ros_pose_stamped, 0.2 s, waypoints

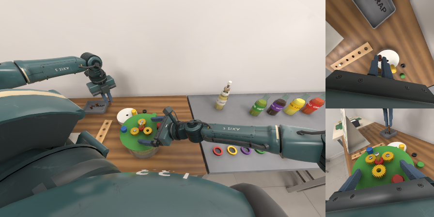R 308 267 973, -19 87 -46, 98 22 2, 110. L 328 545 984, 1 -1 -100, 97 -24 1, 10. Base. Head 34 46. Camera 96 46 1412, 58 39 -72, 56 -83 0
right_pose: {position: {x: 0.3079, y: 0.2675, z: 0.9734}, orientation: {x: -0.530, y: -0.669, z: -0.330, w: 0.402}}
right_gripper: {position: 0.1100}
left_pose: {position: {x: 0.3280, y: 0.5452, z: 0.9844}, orientation: {x: 0.787, y: 0.616, z: 0.002, w: 0.006}}
left_gripper: {position: 0.0104}
base: {forward: 0.0000, left: 0.0000, turn_left: 0.000}
head: {pan: 0.600, tilt: 0.799}

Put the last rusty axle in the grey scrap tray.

right_pose: {position: {x: 0.3080, y: 0.2675, z: 0.9729}, orientation: {x: -0.530, y: -0.669, z: -0.330, w: 0.402}}
left_pose: {position: {x: 0.3251, y: 0.5952, z: 0.9614}, orientation: {x: 0.776, y: 0.630, z: 0.007, w: 0.002}}
left_gripper: {position: 0.0000}
base: {forward: 0.0000, left: 0.0001, turn_left: 0.000}
